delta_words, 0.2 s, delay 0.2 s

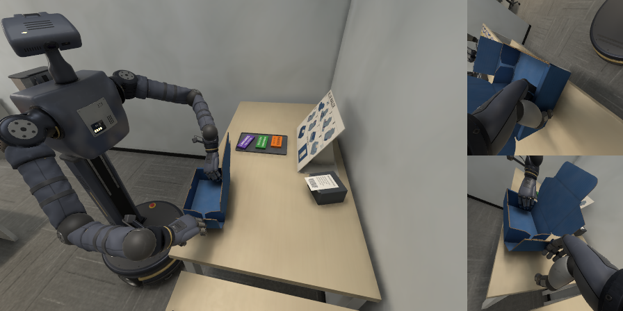R -181 626 379, 6 98 18, 63 -18 75, 42, tips 15 18 124, 21 76 125, 4 75 125, -13 75 121, -27 78 109. L -118 697 727, 37 92 10, 40 -25 88, 3, tips 17 -36 124, 20 -58 123, 2 -51 124, -12 -50 120, -27 -56 110. Base. Camera 721, -4 62 79, 100 6 0

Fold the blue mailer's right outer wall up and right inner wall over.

R right 22 up 15 away 38 tipnear 6 ccw 18 tipright 12 open 1t500500500i501500501m500500500l500500499 L near 1 tipaway 0 close 3t494474488i500512495m503511494r500499500l500499500 B500500500
